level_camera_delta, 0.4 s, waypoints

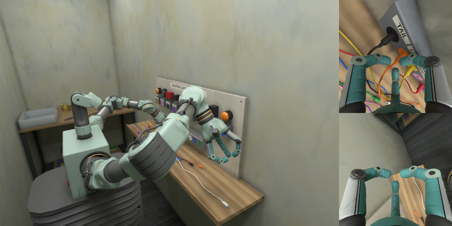R 196 356 565, 50 81 -30, -69 59 42, 23, tips 0 -19 133, 17 9 133, -17 9 132. L -31 544 1321, 56 78 28, 69 -63 36, 22, tips 0 18 132, 17 -9 133, -17 -10 133. Base. Camera 640, -1 31 95, 100 4 0

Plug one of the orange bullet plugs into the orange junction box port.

R500500500500500500501t500500500i500501500m500500500 L482483489500500500502t500504503i500500500m501500500 B500500500
